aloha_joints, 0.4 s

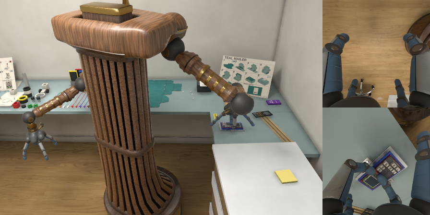R joints 99 66 -120 114 54 -76 -3, 420 -496 806, 0 0 -100, 87 49 0, 13, tips 0 -16 162, 137 0 165, 0 16 163, -138 0 164. L joints 88 35 85 75 -35 -80 -1, -334 622 662, 0 0 -100, 96 -27 0, 195, tips 0 110 179, 110 0 179, 0 -110 179, -110 0 179. Torso joints 438. Base. Camera -1053 -930 1866, 70 48 -52, 54 -84 -4
[1.538, 0.604, 1.492, 1.306, -0.610, -1.401, -0.024, 1.00, 0.000, 0.110, 0.179, 0.110, 0.000, 0.179, 0.000, -0.110, 0.179, -0.110, 0.000, 0.179, 1.731, 1.146, -2.093, 1.998, 0.947, -1.327, -0.046, 0.07, 0.000, -0.016, 0.162, 0.137, 0.000, 0.165, 0.000, 0.016, 0.163, -0.138, 0.000, 0.164, 0.438, 0.000, 0.000, 0.000]

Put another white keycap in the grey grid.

[1.537, 0.604, 1.492, 1.306, -0.610, -1.401, -0.024, 1.00, 0.000, 0.110, 0.179, 0.110, 0.000, 0.179, 0.000, -0.110, 0.179, -0.110, 0.000, 0.179, 1.700, 1.138, -2.069, 2.024, 0.949, -1.364, 0.004, 0.12, 0.000, -0.022, 0.163, 0.146, 0.000, 0.158, 0.000, 0.021, 0.163, -0.146, 0.000, 0.158, 0.438, 0.000, 0.000, 0.000]
